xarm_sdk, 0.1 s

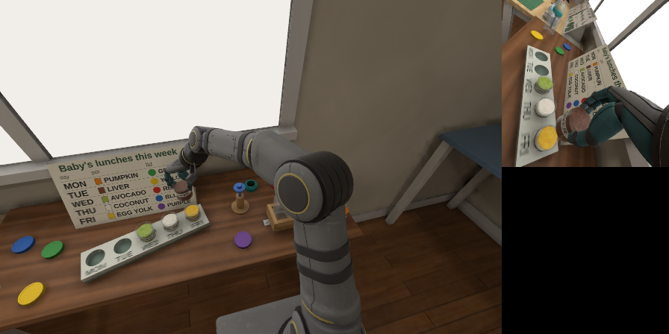R 519 240 184, 0 0 -100, 52 85 0, 44, tips 12 10 105, 20 67 106, 5 67 105. Base. Camera 20 140 698, 71 -17 -69, -24 -97 0
arm.set_servo_cartesian([518.9, 239.6, 184.3, -179.8, -0.1, 148.4])
arm.set_gripper_position(464)
arm.move_thumb(12.1, 10.4, 104.5)
arm.move_index(19.9, 66.5, 105.5)
arm.move_middle(5.3, 67.5, 105.5)
base.move(0.0, 0.0, 0.0)

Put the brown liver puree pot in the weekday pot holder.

arm.set_servo_cartesian([498.1, 301.9, 177.2, -179.7, 0.0, 153.2])
arm.set_gripper_position(306)
arm.move_thumb(13.0, 31.5, 100.6)
arm.move_index(18.8, 56.1, 104.2)
arm.move_middle(5.2, 55.9, 103.0)
base.move(0.2, -0.2, 0.0)
